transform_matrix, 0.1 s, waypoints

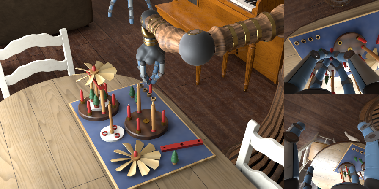R 684 -493 310, 0 0 -100, 0 100 0, 195, tips 0 -110 179, 109 0 179, 0 109 179, -109 0 179. L 623 -22 182, 1 0 -100, -78 63 -1, 8, tips 0 13 179, 14 0 179, 0 -15 180, -15 0 179. Camera 733 1381 1055, -4 -83 -56, -100 7 -3
right matrix: -1.000 0.000 -0.002 0.684 0.000 1.000 0.001 -0.493 0.002 0.001 -1.000 0.310; gripper: 0.195; thumb: 0.000 -0.110 0.179; index: 0.109 0.000 0.179; middle: 0.000 0.109 0.179; ring: -0.109 0.000 0.179
left matrix: -0.628 -0.778 0.015 0.623 -0.778 0.628 -0.004 -0.022 -0.006 -0.014 -1.000 0.182; gripper: 0.008; thumb: 0.000 0.013 0.179; index: 0.014 0.000 0.179; middle: 0.000 -0.015 0.180; ring: -0.015 0.000 0.179

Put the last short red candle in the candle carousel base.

right matrix: -1.000 0.000 -0.001 0.684 0.000 1.000 0.000 -0.493 0.001 0.000 -1.000 0.310
left matrix: -0.635 -0.773 0.008 0.616 -0.773 0.635 0.003 0.021 -0.007 -0.004 -1.000 0.145; gripper: 0.000; thumb: 0.000 0.006 0.176; index: 0.004 -0.001 0.174; middle: 0.000 -0.003 0.174; ring: -0.006 0.001 0.175
